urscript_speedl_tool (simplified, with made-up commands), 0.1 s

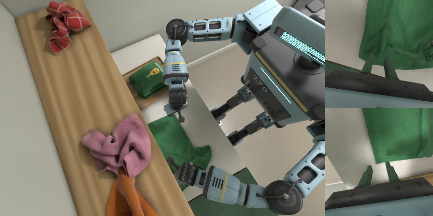R 69 940 318, 0 100 -1, -87 0 -49, 38. L 84 954 -7, -8 100 -4, 85 9 52, 30. Base. Camera 1044, 0 94 35, 100 0 0

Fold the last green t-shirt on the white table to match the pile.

right: speedl(in_tool([0.000, 0.000, 0.000, 0.00, 0.00, 0.00]), a=5)
right: rq_move(167)
left: speedl(in_tool([0.010, -0.026, 0.140, -0.21, 0.06, -0.01]), a=5)
left: rq_move(186)
set_base([0.000, 0.000, 0.00])
